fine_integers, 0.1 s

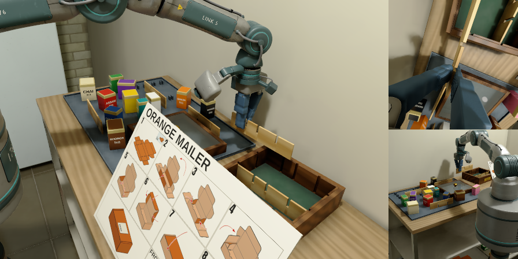R 785 -133 115, 0 0 -100, -97 -26 0, 4. Base. Camera 308 -796 565, 38 77 -51, 91 -42 4
78490,-13282,11463,24906,-19127,-17,354,0,0,0

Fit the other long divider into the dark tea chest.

78451,-12977,11564,24886,-19109,30,0,89,-1041,-1
